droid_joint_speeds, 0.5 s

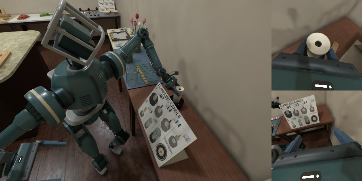R joints -38 54 76 139 -57 75 -26, 288 -298 335, 56 68 -47, 78 -63 2, 110. L joints 5 112 -45 118 -15 -20 -57, 439 496 149, 82 9 -57, 11 -99 0, 59. Torso joints 396. Base. Camera 591 -271 817, -44 59 -68, 80 60 1

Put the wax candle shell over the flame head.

[0.00, 0.00, 0.00, 0.00, 0.00, 0.00, 0.00, 0.00, -0.02, -0.07, -0.01, -0.02, -0.04, -0.03, -0.02, 0.56, 0.000, 0.000, 0.000, 0.000]
